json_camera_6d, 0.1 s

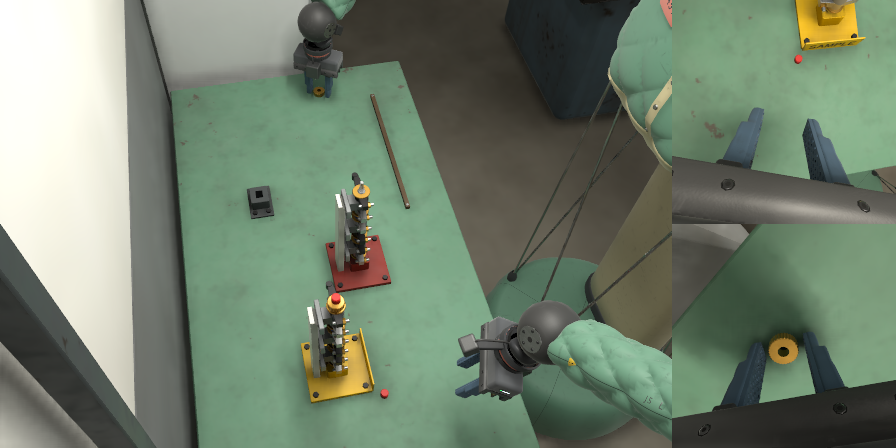R -43 -338 1714, 0 57 82, 95 26 -19, 38. L 209 247 1099, -42 47 78, 15 -81 57, 40. Base. Camera 1981, 0 -58 -82
{"right": {"position": [-0.043, -0.338, 1.714], "rotation": [0.320, -0.776, 0.544, 0.947, 0.260, -0.186], "gripper": 0.038}, "left": {"position": [0.209, 0.247, 1.099], "rotation": [-0.897, -0.353, -0.266, 0.151, -0.810, 0.567], "gripper": 0.040}, "base": [0.000, 0.000, 0.000]}

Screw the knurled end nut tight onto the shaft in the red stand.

{"right": {"position": [-0.043, -0.338, 1.714], "rotation": [0.320, -0.775, 0.545, 0.947, 0.262, -0.183], "gripper": 0.006}, "left": {"position": [0.209, 0.247, 1.099], "rotation": [-0.897, -0.353, -0.266, 0.151, -0.810, 0.566], "gripper": 0.040}, "base": [0.000, 0.000, 0.000]}
